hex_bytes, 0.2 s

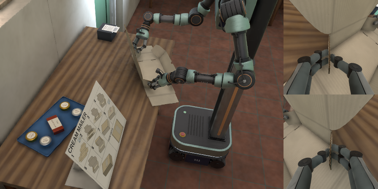R 25 1099 1546, -29 66 -69, -84 17 51, 0, tips 0 -7 145, 12 8 146, -12 7 146. L 114 1099 1227, -60 66 44, 46 -17 87, 0, tips 0 4 144, 12 -12 147, -12 -11 146. Base. Camera 1944, 3 70 72, 100 -5 0

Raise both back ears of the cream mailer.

800800800800800800FFC8008008008008008008008008008047FC810800800800FFF8008008008008008008008147F3800800800
